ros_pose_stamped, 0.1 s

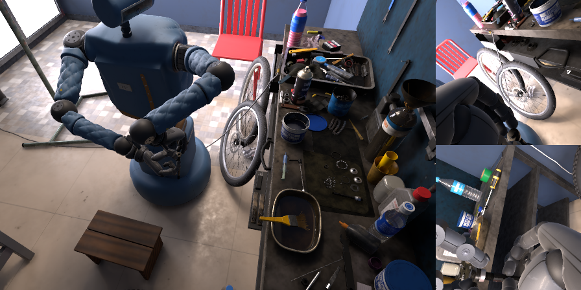R 504 311 85, -42 90 4, 81 40 -44, 0, tips 18 36 107, 24 52 109, 6 45 63, -14 43 56. L 506 307 136, 0 0 -100, 94 -33 0, 16, tips 17 -31 124, 25 -63 125, 6 -63 124, -13 -40 66. Camera 1057 563 876, -63 -13 -76, -20 98 0
right_pose: {position: {x: 0.5044, y: 0.3108, z: 0.0849}, orientation: {x: -0.494, y: -0.487, z: -0.240, w: 0.679}}
right_gripper: {position: 0.0000}
right_thumb: {thumb_x: 0.0176, thumb_y: 0.0362, thumb_z: 0.1075}
right_index: {index_x: 0.0244, index_y: 0.0523, index_z: 0.1086}
right_middle: {middle_x: 0.0056, middle_y: 0.0450, middle_z: 0.0634}
right_ring: {ring_x: -0.0136, ring_y: 0.0430, ring_z: 0.0564}
left_pose: {position: {x: 0.5065, y: 0.3070, z: 0.1359}, orientation: {x: 0.815, y: 0.580, z: 0.002, w: 0.002}}
left_gripper: {position: 0.0160}
left_thumb: {thumb_x: 0.0168, thumb_y: -0.0308, thumb_z: 0.1235}
left_index: {index_x: 0.0250, index_y: -0.0631, index_z: 0.1248}
left_middle: {middle_x: 0.0056, middle_y: -0.0635, middle_z: 0.1242}
left_ring: {ring_x: -0.0131, ring_y: -0.0401, ring_z: 0.0663}

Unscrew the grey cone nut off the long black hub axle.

right_pose: {position: {x: 0.5044, y: 0.3108, z: 0.0851}, orientation: {x: -0.494, y: -0.487, z: -0.240, w: 0.679}}
right_thumb: {thumb_x: 0.0237, thumb_y: 0.0514, thumb_z: 0.1014}
right_index: {index_x: 0.0234, index_y: 0.0333, index_z: 0.0896}
right_ring: {ring_x: -0.0135, ring_y: 0.0431, ring_z: 0.0564}
left_pose: {position: {x: 0.5070, y: 0.3067, z: 0.1354}, orientation: {x: 0.750, y: 0.662, z: 0.001, w: 0.001}}
left_gripper: {position: 0.0095}
left_thumb: {thumb_x: 0.0168, thumb_y: -0.0358, thumb_z: 0.1215}
left_index: {index_x: 0.0250, index_y: -0.0601, index_z: 0.1239}
left_middle: {middle_x: 0.0056, middle_y: -0.0615, middle_z: 0.1232}
left_ring: {ring_x: -0.0133, ring_y: -0.0400, ring_z: 0.0656}
